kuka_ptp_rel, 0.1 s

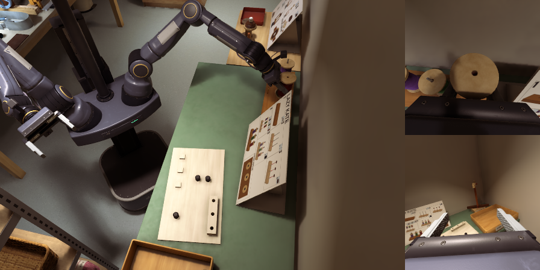R joints 2 -22 -6 135 115 25 42, 432 -219 400, 94 32 -7, 32 -94 -9, 110. L joints 67 36 46 70 109 -39 41, 529 682 195, 48 48 -73, 71 -70 0, 52. Torso joints 493. Camera 1125 -69 1089, -52 28 -81, 54 84 -6

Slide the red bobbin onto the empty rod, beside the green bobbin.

L: PTP_REL {A1 -0.57, A2 1.46, A3 -2.15, A4 0.93, A5 -2.78, A6 2.32, A7 3.13}
L: GRIP(42.4)
